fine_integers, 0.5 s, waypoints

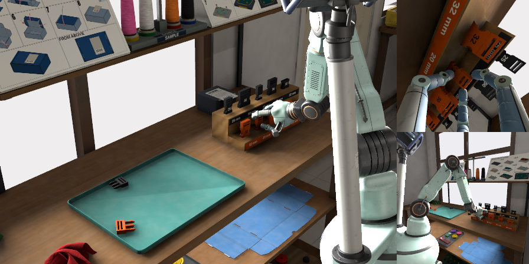R 466 -227 80, 88 -6 -48, 48 0 88, 40, tips 0 -28 147, 24 14 147, -24 14 147. Base. Camera -492 1137 879, 61 -65 -46, -73 -68 -1
46589,-22737,7960,15803,15269,8793,3999,0,-2765,14664,2433,1421,14660,-2434,1417,14661,0,0,0

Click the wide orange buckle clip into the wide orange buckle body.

46466,-17376,11604,15323,16467,8027,5824,0,-3868,14665,3335,1923,14661,-3337,1919,14661,12,13,4
